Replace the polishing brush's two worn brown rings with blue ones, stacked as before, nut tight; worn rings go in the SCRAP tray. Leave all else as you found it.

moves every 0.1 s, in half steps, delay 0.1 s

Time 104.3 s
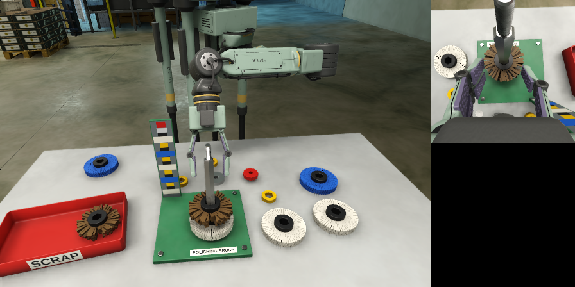C534 R495601373502584446400500497064e576556445

R499558466
R497540477
R499524487498498501460
R500512494498498501460
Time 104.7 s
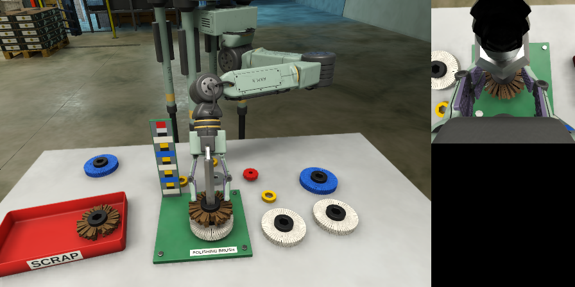C534 R495611366502584446400500497064e574562442

R499506498500500500460
R500502500500500500460
R500500500500500500460
R500500500500500500490
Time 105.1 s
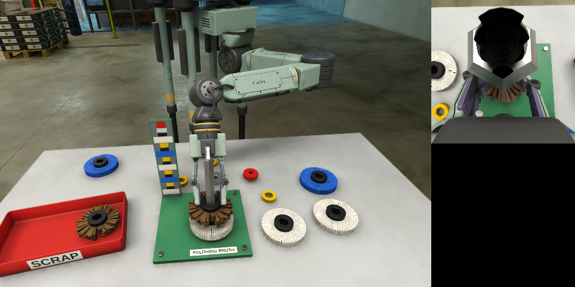C534 R495612366502584446400500496048e573562442

R500500500500500500490
R500500500500500500490
hold
hold
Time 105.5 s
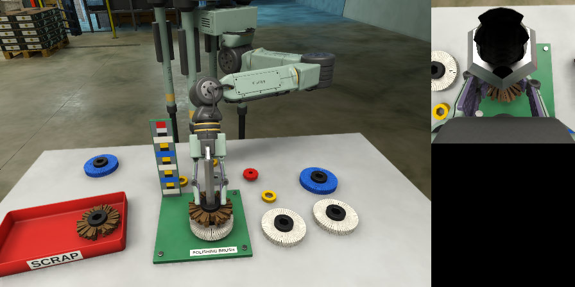C534 R495612366502584446400500497047e573562442

R500486500e500500500
R500470500e503494503
R500448500
R500430500
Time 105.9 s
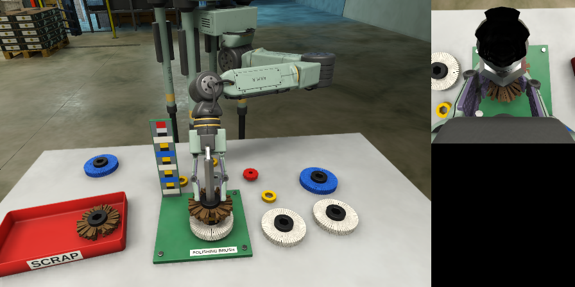C534 R495608366502584446400500497047e573562442

R499420503
R501418502
R500420500
R498418501e490466502
